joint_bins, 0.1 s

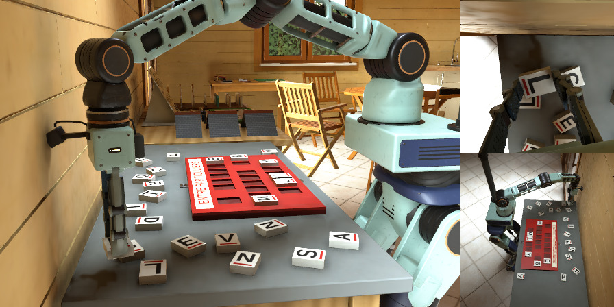R joints -13 66 29 53 -29 67 22, 635 284 58, 0 0 -100, 28 -96 0, 53. Torso joints 370. Base. Camera 531 994 359, -12 -97 -23, -99 12 0

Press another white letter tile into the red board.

140 114 130 158 127 115 120 81 128 128 128 128
